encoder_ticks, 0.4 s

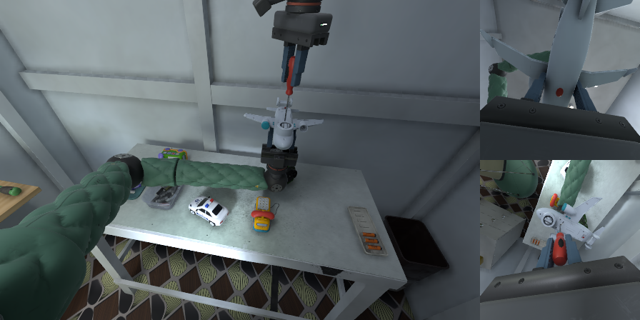R joints 145 27 -122 111 134 -74 114, 622 -25 546, 2 1 -100, 76 65 2, 22. L joints 67 27 -92 106 -114 -96 99, 650 -27 398, 0 0 100, 0 100 0, 51. Torso joints 665. Base. Head 9 39. Camera 147 15 684, 76 13 -64, 16 -99 0
3702,2350,661,3317,3573,1207,3347,22,2805,2354,1001,3252,749,951,3178,51,665,0,0,2048,2155,2492

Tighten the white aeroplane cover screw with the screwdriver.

3612,2396,772,3321,3500,1134,2867,0,2805,2355,1000,3252,747,950,3177,41,666,0,0,2048,2155,2491
